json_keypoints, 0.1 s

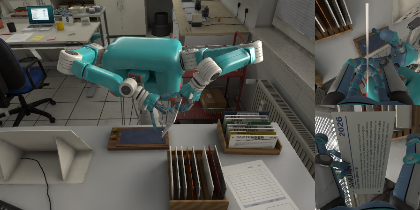R 417 209 962, 8 87 -49, -73 -29 -62, 126, tips 0 -95 108, 95 0 109, 0 95 109, -95 0 109. L 420 248 1004, -4 -50 -87, 65 -67 35, 4, tips 0 9 122, 9 0 122, 0 -8 123, -9 0 122. Base. Camera 1230 325 1583, -80 -17 -57, -19 98 -2
{"right": {"points": [407.1, 105.3, 1021.4, 469.9, 230.3, 1007.7, 363.7, 188.3, 916.7], "thumb": [0.0, -95.1, 107.5], "index": [95.2, 0.0, 108.6], "middle": [0.0, 95.2, 108.6], "ring": [-95.2, 0.0, 108.6]}, "left": {"points": [425.1, 307.6, 1107.8, 428.3, 239.8, 1008.1, 412.7, 255.8, 999.6], "thumb": [0.0, 8.9, 122.4], "index": [8.6, 0.0, 122.4], "middle": [0.0, -8.4, 122.9], "ring": [-9.0, 0.0, 122.4]}, "base": [0.0, 0.0, 0.000]}

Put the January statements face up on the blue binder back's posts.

{"right": {"points": [410.1, 121.5, 1011.2, 470.7, 247.8, 1000.1, 365.7, 205.6, 907.7], "index": [95.5, 0.0, 108.0], "middle": [0.0, 95.5, 108.0], "ring": [-95.5, 0.0, 108.0]}, "left": {"points": [425.4, 308.0, 1107.6, 427.3, 241.4, 1007.3, 414.2, 254.8, 1000.2], "thumb": [0.0, -0.8, 117.0], "index": [-5.3, 1.0, 113.6], "middle": [-1.0, 5.6, 114.9], "ring": [4.9, 1.0, 114.4]}}
